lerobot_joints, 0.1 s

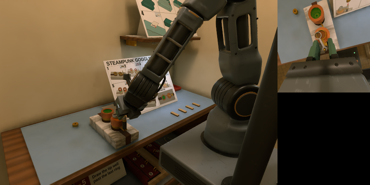R joints -55 9 140 102 -36 130, 348 221 982, 65 -8 -76, -13 -99 0, 26. Torso joints 528. Base. Camera -129 553 1291, 71 -60 -36, -64 -77 3
{"j1.pos": -54.9, "j2.pos": 9.0, "j3.pos": 140.2, "j4.pos": 102.2, "j5.pos": -36.1, "j6.pos": 130.3, "grip.pos": 27, "t1.pos": 528.0, "forward.pos": 0.0, "left.pos": 0.0, "turn_left.pos": 0.0}

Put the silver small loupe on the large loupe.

{"j1.pos": -54.9, "j2.pos": 9.0, "j3.pos": 140.2, "j4.pos": 102.2, "j5.pos": -36.1, "j6.pos": 130.4, "grip.pos": 38, "t1.pos": 528.0, "forward.pos": 0.0, "left.pos": 0.0, "turn_left.pos": 0.0}
